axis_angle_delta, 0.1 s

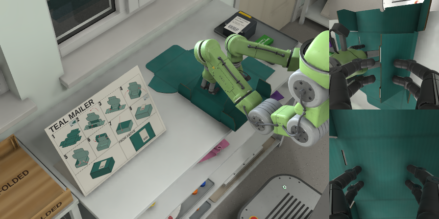R 494 -25 17, 1 0 -100, -1 100 0, 93, tips 19 -54 146, 18 55 146, -18 55 147, -18 -54 146. L 487 70 128, 1 -37 -93, -1 93 -37, 33, tips 18 24 131, 18 -24 131, -18 -24 130, -18 24 130. Base. Camera -204 1071 1370, 46 -46 -76, -71 -70 0

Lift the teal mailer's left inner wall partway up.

right position: -0.2 0.0 -1.4; rotation: -0.38 0.82 -0.42 0.7; gripper: 9.5; thumb: 0.0 0.0 0.0; index: 0.0 0.3 0.1; middle: 0.0 -0.1 0.0; ring: 0.0 0.6 0.1
left position: 0.1 4.2 1.4; rotation: 1.00 0.06 0.00 5.3; gripper: 3.3; thumb: 0.0 0.0 0.0; index: 0.0 0.0 0.0; middle: 0.0 0.0 0.0; ring: 0.0 0.0 0.0
base: 0.0 0.0 0.0
